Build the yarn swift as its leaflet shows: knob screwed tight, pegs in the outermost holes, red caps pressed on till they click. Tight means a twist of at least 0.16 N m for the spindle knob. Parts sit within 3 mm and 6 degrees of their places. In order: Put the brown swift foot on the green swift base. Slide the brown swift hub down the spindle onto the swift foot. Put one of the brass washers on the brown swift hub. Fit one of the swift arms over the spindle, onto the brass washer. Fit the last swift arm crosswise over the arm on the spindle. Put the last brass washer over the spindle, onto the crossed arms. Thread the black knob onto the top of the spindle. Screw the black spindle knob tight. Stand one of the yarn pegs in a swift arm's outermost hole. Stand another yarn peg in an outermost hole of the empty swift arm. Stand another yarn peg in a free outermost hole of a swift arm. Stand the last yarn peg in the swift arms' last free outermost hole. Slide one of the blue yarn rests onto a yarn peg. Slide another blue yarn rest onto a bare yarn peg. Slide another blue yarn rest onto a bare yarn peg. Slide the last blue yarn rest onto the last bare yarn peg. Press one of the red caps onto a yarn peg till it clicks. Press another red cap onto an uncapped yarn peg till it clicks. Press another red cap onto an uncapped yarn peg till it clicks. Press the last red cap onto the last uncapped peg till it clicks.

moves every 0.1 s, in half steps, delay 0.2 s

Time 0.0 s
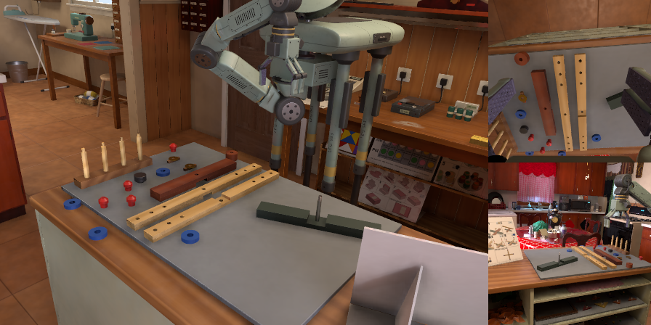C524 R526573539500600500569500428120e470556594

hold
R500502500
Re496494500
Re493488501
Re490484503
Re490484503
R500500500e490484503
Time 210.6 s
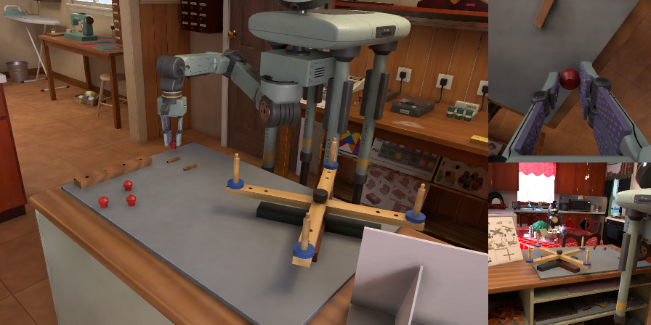C524 R444627571500600500401500517023e491577648

R550462425
R555466417
R558470416
R560474416e450470447
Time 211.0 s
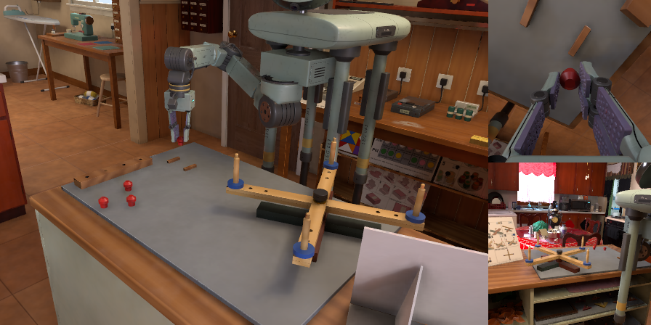C524 R453618557499600501401499517023e485569642

R558474420e442486442
R557476428e445490443
R556478436e446498441
R561478441e451494439
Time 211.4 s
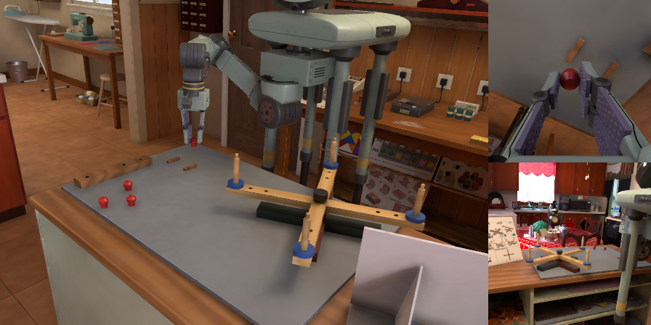C524 R466612539499600501401499517023e474561630

R561480445e451498435
R563478450e462486435
R569478453e466484430
R569478457e466492426
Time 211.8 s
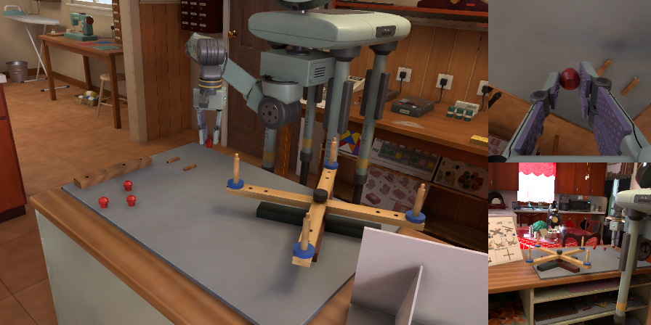C524 R479607526499600500401499517023e464560616

R572476460e463500416
R577476464e473490418
R579476470e480486416
R581476475e481492408
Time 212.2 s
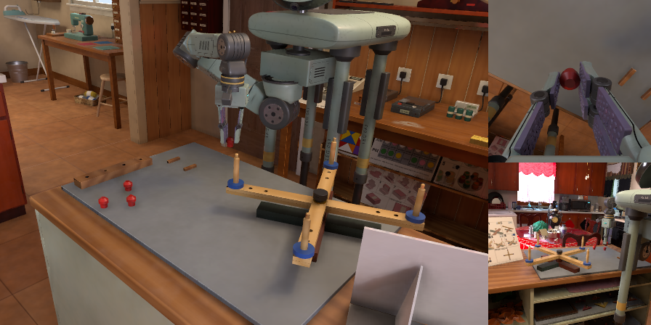C524 R495602517499600500401499517023e456557599

R583476477e488490407
R589476482e493492396
R593476488e500494388
R595476494e509492387
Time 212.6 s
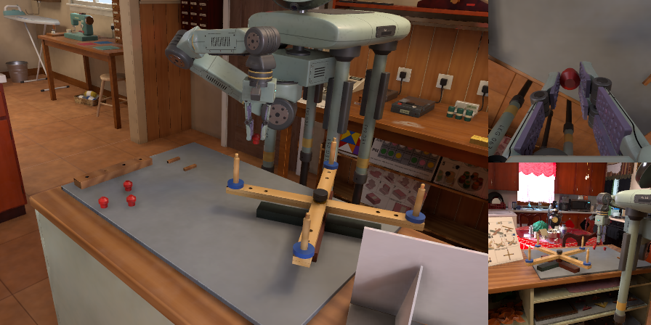C524 R513596512499600500401499517023e453554579

R592476496e519494385
R596476502e529496376
R599478506e542496375
R605480508e559494371
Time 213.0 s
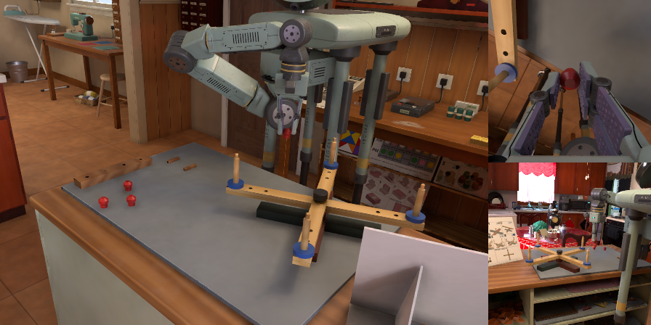C524 R534591511499600500401499517023e455551554

R602482509e571498378
R589490508e569504394
R573500506e563508415
R549510503e541506448
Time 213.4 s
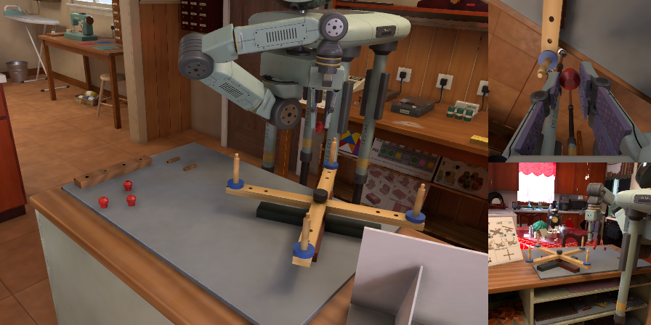C524 R556587513499600500401499517023e468550526

R523516501e517504479
R508510501
hold
hold
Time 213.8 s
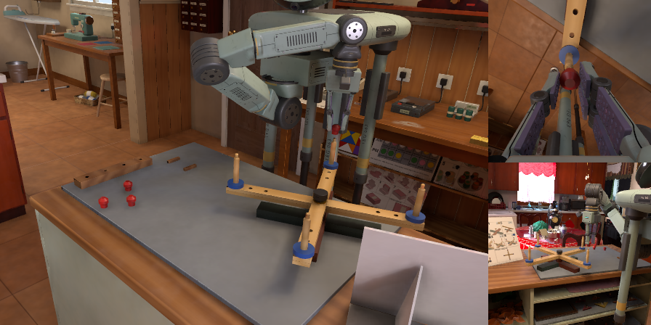C524 R565589513500600500401500517023e478550514

R499506497
R499512497
R500520500
R500524500
R500528500
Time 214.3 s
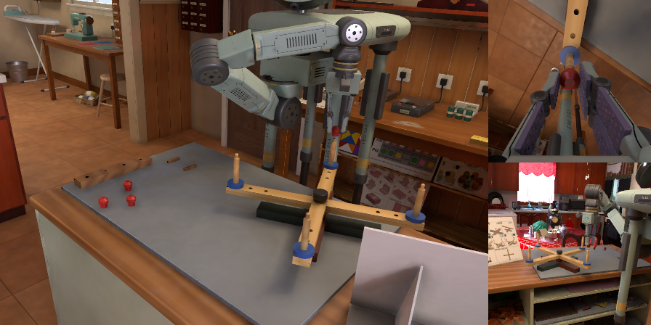C524 R565590513500600500401500517023e478551514

R500526500
R500522500
R500514500
R500508500
